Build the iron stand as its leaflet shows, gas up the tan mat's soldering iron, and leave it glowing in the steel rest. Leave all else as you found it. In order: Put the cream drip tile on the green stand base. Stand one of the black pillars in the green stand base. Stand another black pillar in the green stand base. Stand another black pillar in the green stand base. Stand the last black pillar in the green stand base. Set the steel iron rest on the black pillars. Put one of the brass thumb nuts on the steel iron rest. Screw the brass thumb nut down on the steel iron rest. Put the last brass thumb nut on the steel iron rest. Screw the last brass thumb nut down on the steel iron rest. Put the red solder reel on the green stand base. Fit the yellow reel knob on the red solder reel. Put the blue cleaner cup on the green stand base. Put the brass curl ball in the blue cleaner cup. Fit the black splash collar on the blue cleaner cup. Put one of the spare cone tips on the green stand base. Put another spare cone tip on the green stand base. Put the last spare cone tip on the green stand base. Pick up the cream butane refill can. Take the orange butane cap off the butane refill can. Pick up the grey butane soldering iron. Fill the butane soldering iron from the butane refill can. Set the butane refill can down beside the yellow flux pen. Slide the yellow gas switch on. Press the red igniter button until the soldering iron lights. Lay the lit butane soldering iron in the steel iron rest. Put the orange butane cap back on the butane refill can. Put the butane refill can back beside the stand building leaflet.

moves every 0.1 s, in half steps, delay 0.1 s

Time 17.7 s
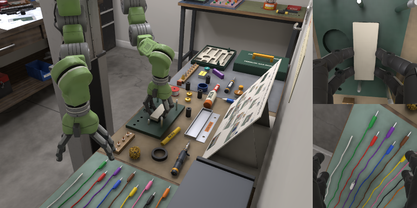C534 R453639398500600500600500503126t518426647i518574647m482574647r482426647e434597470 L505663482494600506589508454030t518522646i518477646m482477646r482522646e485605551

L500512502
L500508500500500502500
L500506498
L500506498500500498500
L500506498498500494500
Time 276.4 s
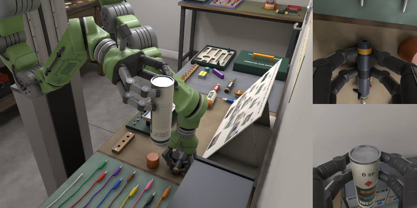C534 R506572371573525437435500424036t518475646i518527645m482528646r482474646e409605442 L522668415490599504408490538015t518515645i518483645m482484645r482515645e488584476

Ri501448466m501447466r501551468 L502442514474492508500e488524562
R498498508i501448466m501447466r501551468 L504432524456486512500e480552596
R500496512i501448466m501447466r501551468 L504428534440480516500e472566616
R502498520500498500500 L504430540428478518500
R508496538500494500500 L504428540416476518500
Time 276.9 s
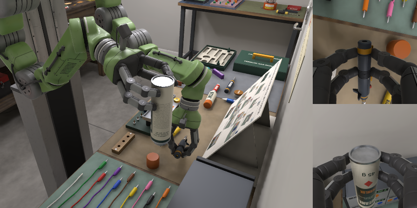C534 R507571373574525437435500424036t518475646i518527645m482528646r482474646e408604443 L523651420483590461404494529015t518514645i518483645m482484645r482515645e481596501

R514498562498490500500 L502426540408474516500
R520496586498486500500 L502424540406472514500
R524496602500484500500 L502426538406472510500
R526496608502482500500 L502430534410472504500
R526496610500480498500 L504440530420474502500
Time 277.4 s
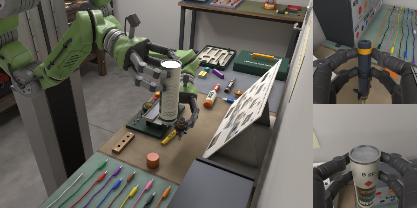C534 R513571396581525446445500417036t518475646i518527645m482528646r482474646e405604444 L523630428492531405400499508015t518514645i518483645m482484645r482515645e462609526

R528496610500480498500 L504456522438480500500
R528498608500482500500 L504474514460488500500
R528502600500484500500 L502488506480494500500
R526506586500486500500
R522510568 L498498502
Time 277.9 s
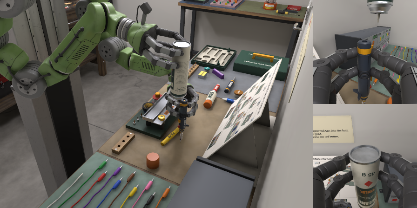C534 R520571420587524458456500410036t518475646i518527645m482528646r482474646e405604444 L525623431502500400400500498015t518514645i518483645m482484645r482515645e456612529

R518512550500496500500
R512512534
R506508520500498500500
hold
hold
